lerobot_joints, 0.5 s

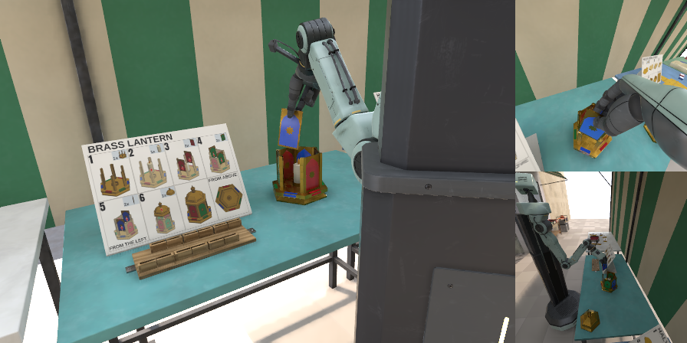R joints -40 13 129 -17 -99 48, 508 324 1081, 10 38 -92, 99 -16 4, 0, tips 20 45 148, 30 65 150, 8 63 150, -13 52 67. Torso joints 709. Base. Camera -468 139 1240, 90 28 -33, 28 -96 -6
{"j1.pos": -40.5, "j2.pos": 12.8, "j3.pos": 129.1, "j4.pos": -16.6, "j5.pos": -99.2, "j6.pos": 48.2, "grip.pos": 0, "thumb_x.pos": 19.6, "thumb_y.pos": 45.5, "thumb_z.pos": 148.0, "index_x.pos": 30.4, "index_y.pos": 64.7, "index_z.pos": 149.6, "middle_x.pos": 7.9, "middle_y.pos": 63.5, "middle_z.pos": 150.0, "ring_x.pos": -13.4, "ring_y.pos": 52.1, "ring_z.pos": 67.1, "t1.pos": 708.6, "forward.pos": 0.0, "left.pos": 0.0, "turn_left.pos": 0.0}

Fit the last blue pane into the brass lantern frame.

{"j1.pos": -40.4, "j2.pos": 10.5, "j3.pos": 127.3, "j4.pos": -17.3, "j5.pos": -95.2, "j6.pos": 49.8, "grip.pos": 0, "thumb_x.pos": 19.7, "thumb_y.pos": 54.5, "thumb_z.pos": 145.0, "index_x.pos": 29.6, "index_y.pos": 60.6, "index_z.pos": 148.1, "middle_x.pos": 7.4, "middle_y.pos": 58.2, "middle_z.pos": 147.5, "ring_x.pos": -13.4, "ring_y.pos": 52.2, "ring_z.pos": 67.2, "t1.pos": 708.7, "forward.pos": 0.3, "left.pos": 0.0, "turn_left.pos": 0.0}
